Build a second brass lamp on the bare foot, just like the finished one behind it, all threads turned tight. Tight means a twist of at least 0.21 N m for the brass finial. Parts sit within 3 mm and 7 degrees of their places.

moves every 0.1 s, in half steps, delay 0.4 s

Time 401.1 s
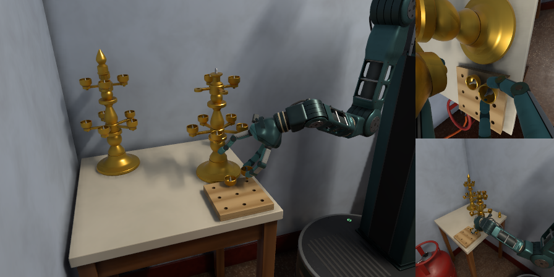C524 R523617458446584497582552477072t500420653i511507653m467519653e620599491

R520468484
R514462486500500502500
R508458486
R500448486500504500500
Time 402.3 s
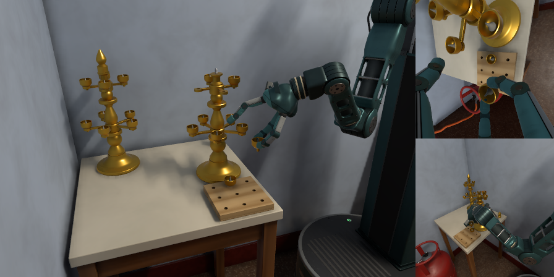C524 R526582448444583500579554472072t500420653i511507653m467519653e608592476

R470442511500518502500
R468444521502524502500
R465444527502530502500
R463444533500534502500
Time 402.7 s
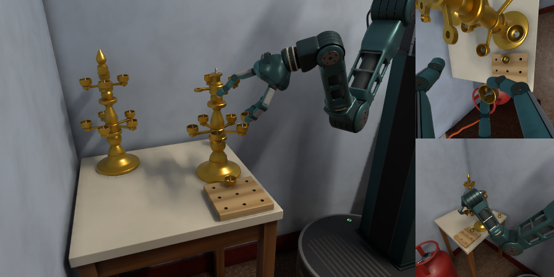C524 R520568448444583506576554465072t500420653i511507653m467519653e595582465

R465446535500534502500
R471458531500530502500
R482472522500522500500
R490486512
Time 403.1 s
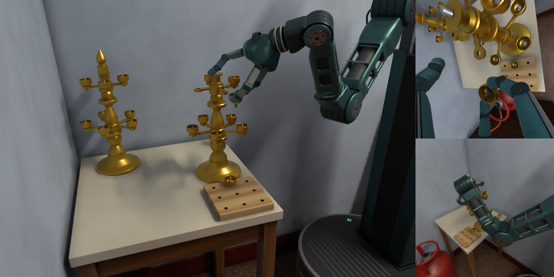C524 R512555454446582519565555448072t500420653i511507653m467519653e586572460

hold
hold
R502500500
R502500502
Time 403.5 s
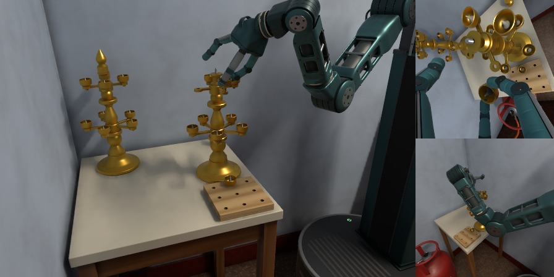C524 R508550459449582526558555440072t500420653i511507653m467519653e580564458

R502502518
R501504534
R501504546500502498500
R499506546
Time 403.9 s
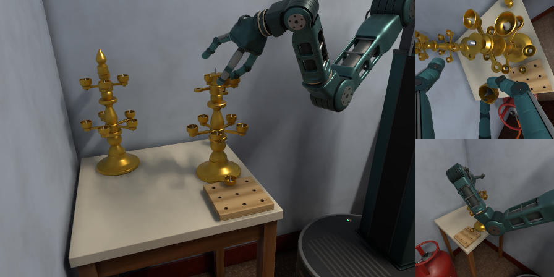C524 R508550459449582526558555441072t500420653i511507653m467519653e580565458

R499512532498500498500
R500516514
R502514502
R500512500
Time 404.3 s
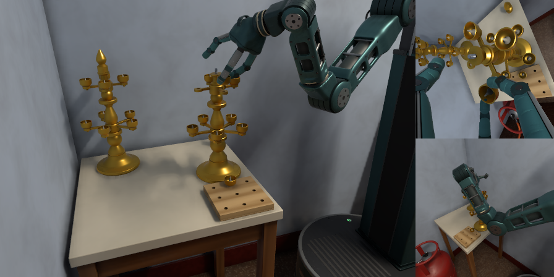C524 R509551467450582526558555440072t500420653i511507653m467519653e579567462

R500508500
hold
hold
hold
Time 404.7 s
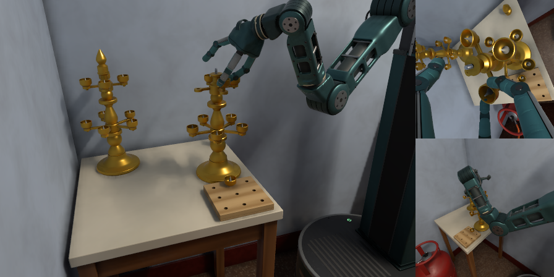C524 R509554469450583526559554440072t500420653i511507653m467519653e580569464

R502506500
R504512502
R516512510
R528504519
R535500527
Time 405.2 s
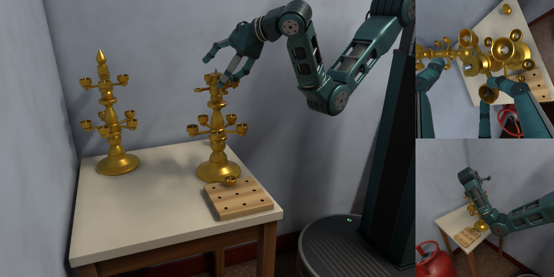C524 R509554469450583526559554440072t500420653i511507653m467519653e580570465

R533498535
R527500543
R517500546
R509502546
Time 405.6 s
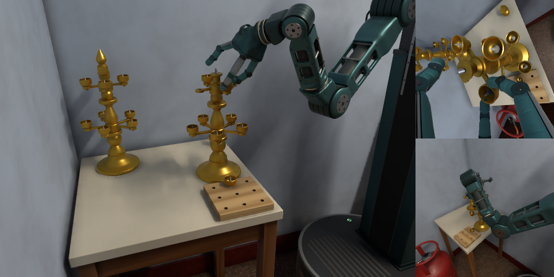C524 R512556471450583526559554440072t500420653i511507653m467519653e583573466

R503500544
R497500538
R495500528
R496500514
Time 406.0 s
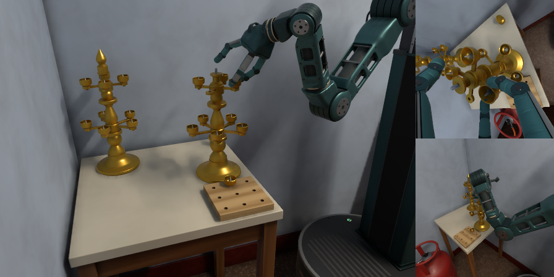C524 R518556480450583526559554440072t500420653i511507653m467519653e583576471

hold
hold
hold
hold
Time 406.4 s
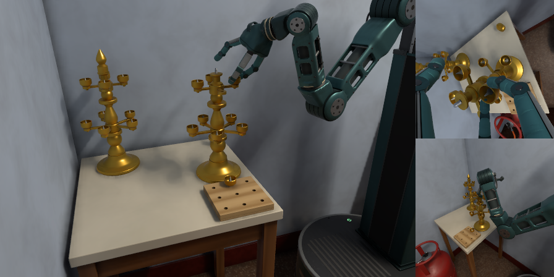C524 R517556487450583526559554440072t500420653i511507653m467519653e582577474

Rt500504500i503501500m495503500
Rt500507502m494503501
Rt500507502m494504501
Rt500506501i503501500m495503500
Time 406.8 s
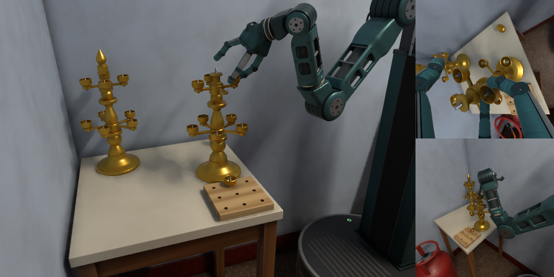C524 R517556487450583526559554440072t500420653i511507653m467519653e582577474

Rm497502499
Rt500503500i503502500
Rt500503500
Rt500504500
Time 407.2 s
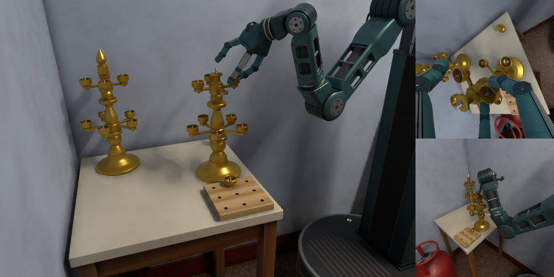C524 R517556487450583526559554440073t500428655i514508653m460523654e582577474

hold
Rt500503500
Rt500503500
Rt500503500
R500496500t500503500
R500484500t500503499
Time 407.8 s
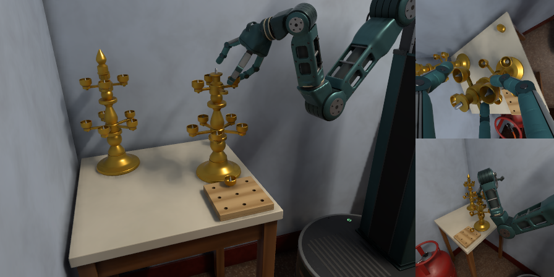C524 R517556487450583526559554440072t500436654i517510653m458524653e582577474

R500470500
R500468496504502500500t500503499
R502474490510504498500t500504499
R502482480514504498500t500504499
R503486472518504498500
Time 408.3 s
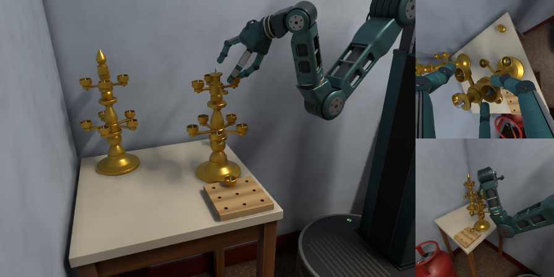C524 R517552487450583526559554440069t500439653i517510653m458524653e580575473

R503490466522502496500
R503494460524500496500
R501500454522498494500
R501506448522498494500
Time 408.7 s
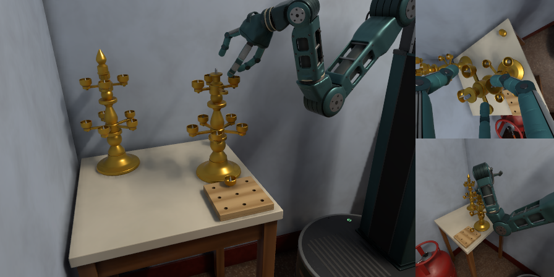C524 R517549483452581534558559443066t500444652i517510653m458524653e580572468

R503516442524496494500
R503526436526494495500
R503536434524494494500
R505540434522494496500
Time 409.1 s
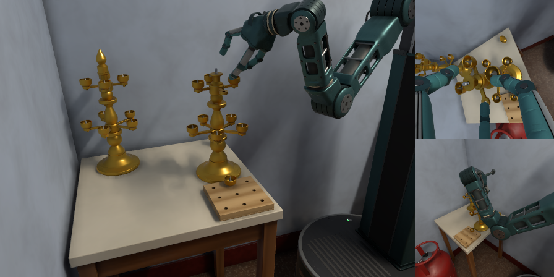C524 R518549473455575549561566456066t500444652i517510653m458524653e584571461

R507546440516494496500
R507548446512496496500
R507548456
R507550464
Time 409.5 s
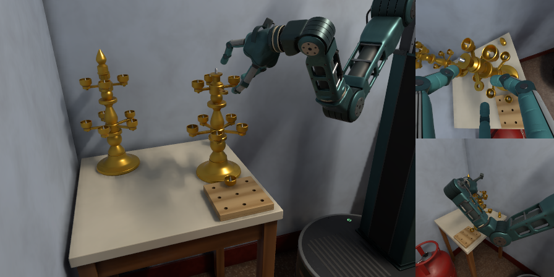C524 R519555461455568558564570468066t500444652i517510653m458524653e590573456

R509552472494502500500
R508556478492506498500
R510564484488510498500
R510574490482514498500
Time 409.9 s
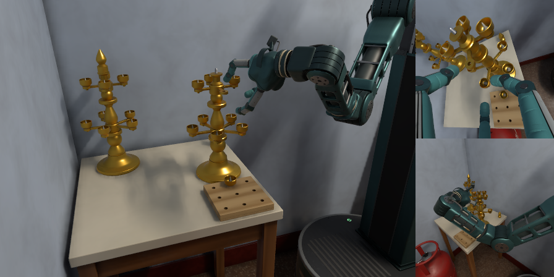C524 R520565452455565561566570474066t500444652i517510653m458524653e594574454

R510584496476520500500
R510592502472524499500
R508586506472526501500
R502574508474524501500
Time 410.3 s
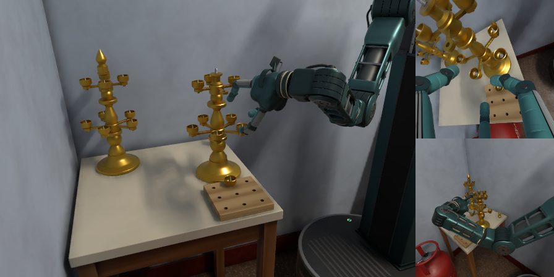C524 R522578448460570558564567464066t500444652i517510653m458524653e596575454

R496562510476520502500
R490554512478518502500
R482548514478518502500
R476546516478518502500
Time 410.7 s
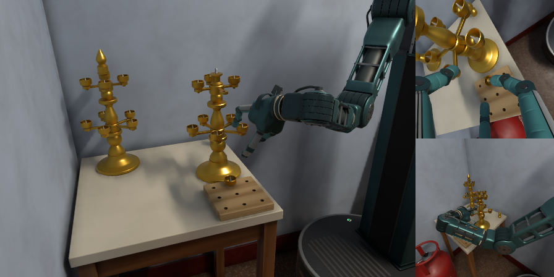C524 R524596449468580550555559441066t500444652i517510653m458524653e595576457

R466550519476518504500
R460550523474520503500
R464542519478518502500
R474530511484512502500
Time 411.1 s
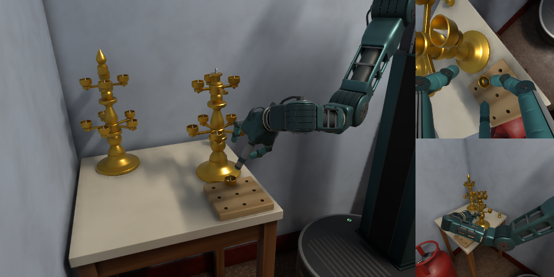C524 R521607451473587541546549426066t500444652i517510653m458524653e591576459

R486514504490504502500
R496504502
R500500500500500500500
hold
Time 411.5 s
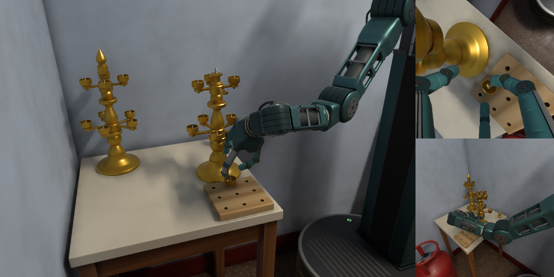C524 R514616455476592531535538414066t500444652i517510653m458524653e586574462

hold
R502516502
R502532502
R502536502500500498500
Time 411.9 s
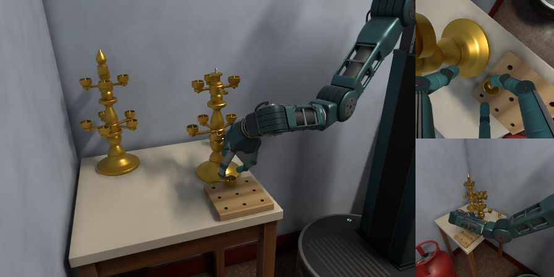C524 R513617455476593529535536413066t500444652i517510653m458524653e585574463

R500526500
hold
R500504500
hold
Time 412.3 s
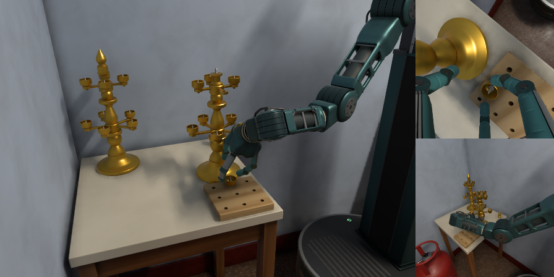C524 R513622455476593529535536414066t500444652i517510653m458524653e585574463

hold
Ri497499500m505497500
hold
Rm505497500
Ri497498500m505497500
Rm505497500
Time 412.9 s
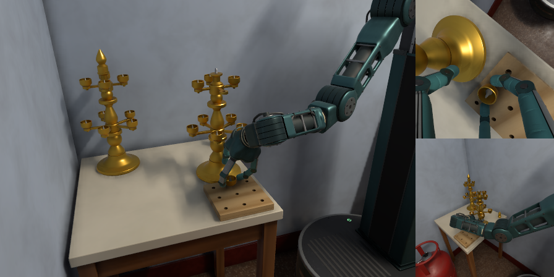C524 R513623455477593529535536413064t500444652i516509653m461523653e585574463

Ri497498500m505497500
Ri496498499m505497499
Ri496498499m506497499
Ri495497498
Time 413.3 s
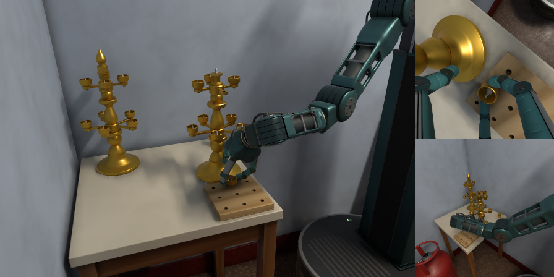C524 R513623455477593529535536413058t500444652i513508653m465520653e585574463

Rm506497499
hold
hold
R500492500
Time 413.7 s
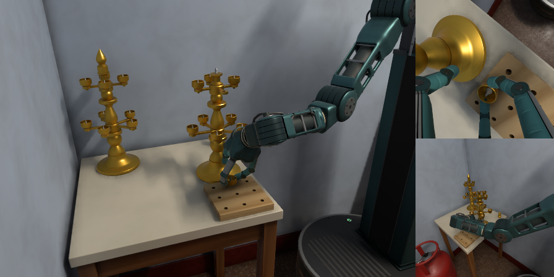C524 R513623455477593529535536413055t500444652i511507653m467519653e585574463

R500482500
R500476502
R500474500
R504472496
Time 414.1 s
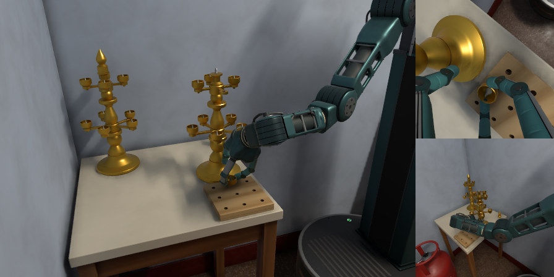C524 R513623455477593529535536413055t500444652i511506653m467519653e585574463

R510462488500498500500
R526442477500496500500
R537418467500492500500
R539400463502486500500
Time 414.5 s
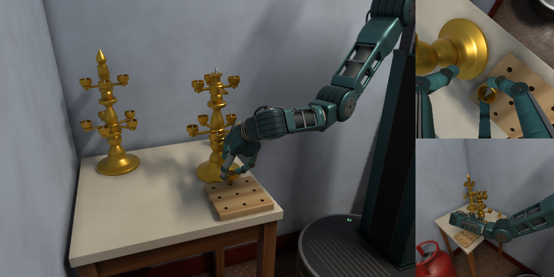C524 R513618455477593529535536413055t500444652i511506653m467519653e585574463

R533390463502478500500
R515384466502468500500
R495382474502460500500
R476382488502456500500
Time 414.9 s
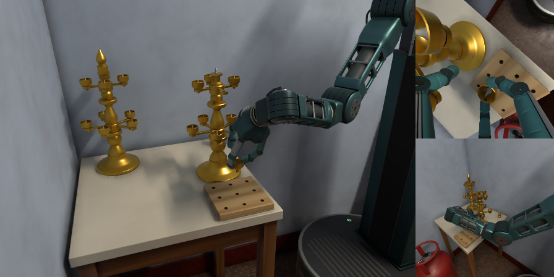C524 R520602449475593528540536416055t500444652i511506653m467519653e589574460

R464384505502456500500
R457388531502462498500
R459398551502468498500
R465414565502474500500
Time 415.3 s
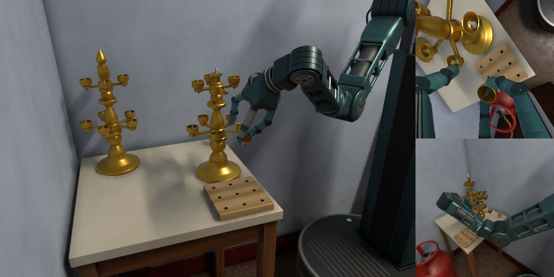C524 R520578443468592521561537430055t500444652i511506653m467519653e587570455

R473434565502480500500
R483456554502488500500
R489474538500494500500
R496490520
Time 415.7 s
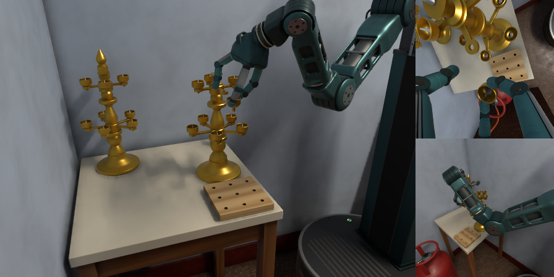C524 R511555454464592514577538448055t500444652i511506653m467519653e578562458

hold
hold
hold
hold
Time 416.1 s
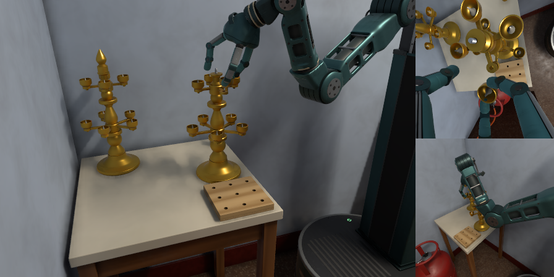C524 R509550460464592512579537451055t500444652i511506653m467519653e573560463

hold
R498500516
R495502532
R493504542
R495508540
R497510526
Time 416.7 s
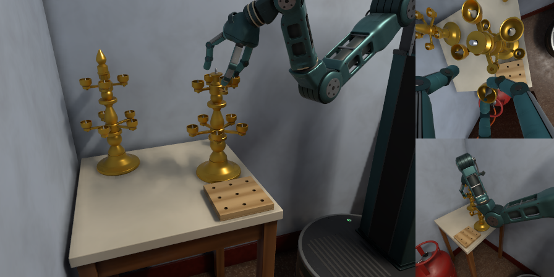C524 R509550461464592512579538451055t500444652i511506653m467519653e573560463

R498514510
R500514500
R500512500
R500506500
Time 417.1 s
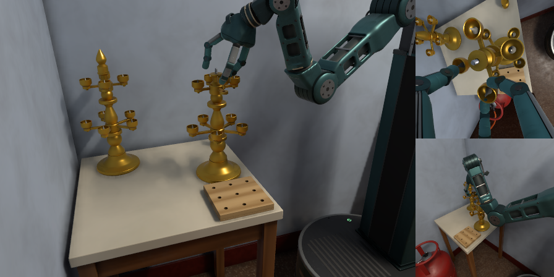C524 R508552469464592512579537451055t500444652i511506653m467519653e572563468

hold
hold
hold
R500506498
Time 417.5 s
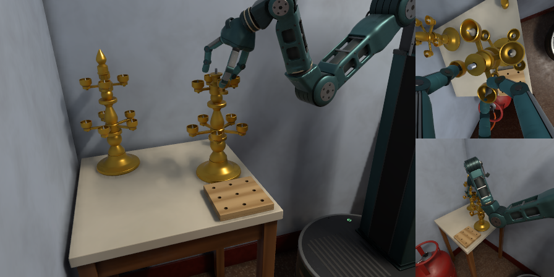C524 R507554469464592512579537451055t500444652i511506653m467519653e572564469

R500510500
R498512500
R496508500
hold
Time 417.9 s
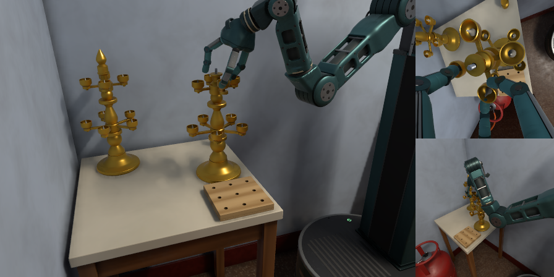C524 R507555469464592512579537451055t500444652i511506653m467519653e573564469

hold
hold
Ri503501500m495503501
Rm494503501
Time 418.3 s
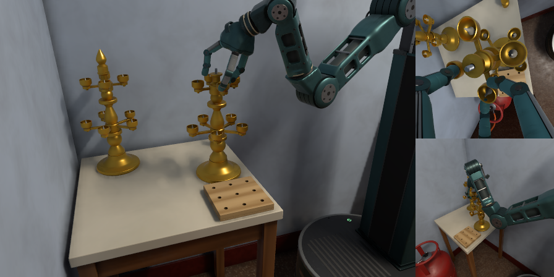C524 R507557469464592512579537451055t500444652i511506653m467519653e573566469

Rm494503501
Ri503501500m496502500
Rm497502499
Ri503502500
Rm498501499
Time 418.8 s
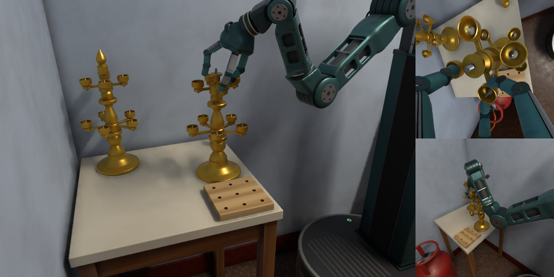C524 R507557469464592512579537451060t500444652i513507653m462522654e573566469

hold
hold
R500482500
R500466500498500500500
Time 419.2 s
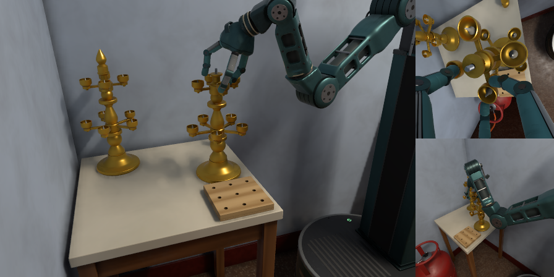C524 R507557469464592512579537451065t500444652i516509653m459524653e573566469

R500454506494508502500
R500454516488516504500
R499454528484524504500
R495458540484528504500
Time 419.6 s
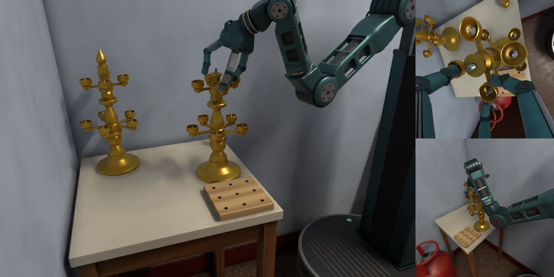C524 R507553469464592512579537451066t500444652i517510653m458524653e572563469

R491468548484530504500
R487478554486530504500
R481492562488532504500
R477504570488534502500
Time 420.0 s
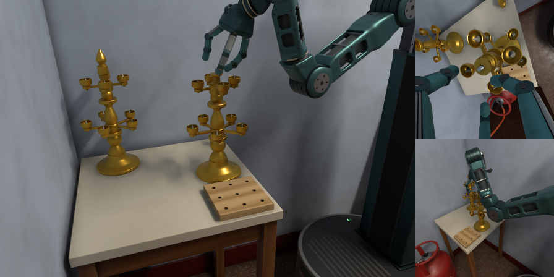C524 R507544474463592508569534436066t500444652i517510653m458524653e566556470

R472522579488536500500
R470534587490538498500
R472550587490536494500
R474560582490534492500
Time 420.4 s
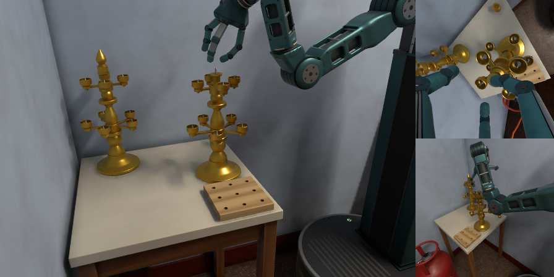C524 R502542488463592508549527417066t500444652i517510653m458524653e562553477

R481572574490530488500
R487584568490528486500
R493596562488526484500
R497606558486528482500
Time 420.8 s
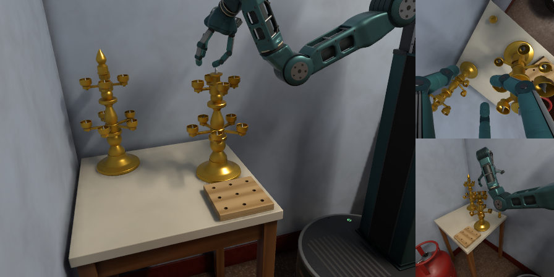C524 R498551504468594510530520407066t500444652i517510653m458524653e559554488

R503612552486526480500
R509616548488526480500
R513618546488524482500
R513614542490524486500
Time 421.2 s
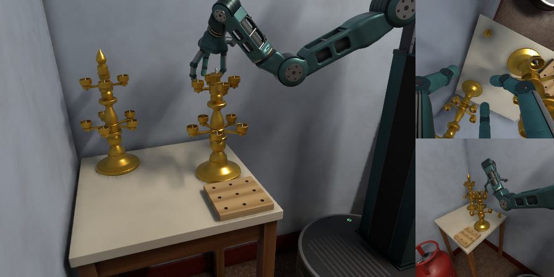C524 R496571517482598506512509401066t500444652i517510653m458524653e560557498

R513606534494520490500
R511592528498516492500
R506568520502512494500
R502544512
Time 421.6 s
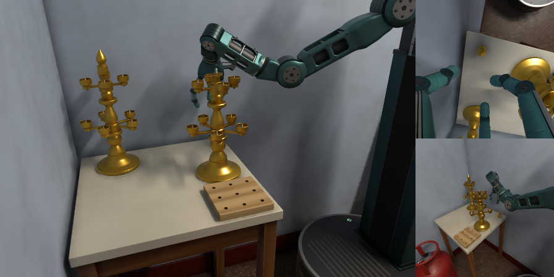C524 R499595527495600500495500400066t500444652i517510653m458524653e562560505

R500522504502502500500
hold
hold
hold
